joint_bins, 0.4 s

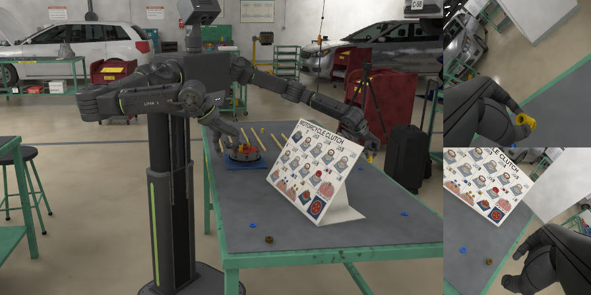R joints 51 80 -47 115 99 -62 -20, 454 -295 1138, 0 0 -100, 64 77 0, 15, tips 13 20 104, 13 58 105, 5 36 62, -8 34 55, -18 33 50. L joints 55 52 -65 59 38 -59 71, 606 507 945, 0 0 -100, -62 -78 -1, 6, tips 13 -25 104, 13 -49 105, 5 -37 58, -8 -34 52, -18 -34 47. Torso joints 851. Base. Camera 1123 -1127 1504, -61 73 -31, 77 64 0

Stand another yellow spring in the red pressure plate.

128 128 128 128 128 128 128 47 128 128 128 128 128 128 128 128 128 128 128 128 128 128 128 134 135 133 140 131 115 123 0 128 128 128 128 128 128 128 128 127 128 128 127 128 128 126 128 128 128 128
